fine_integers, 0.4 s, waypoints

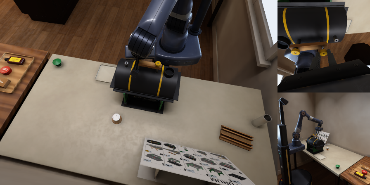R 331 -203 1083, -50 -4 -86, 9 -100 0, 25. Base. Camera 799 -197 1630, -47 0 -88, -3 100 1
33077,-20307,108349,30136,1305,-8115,2468,0,0,0

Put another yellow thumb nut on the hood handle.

33055,-20307,107387,30137,1306,-8101,0,2,-6,0
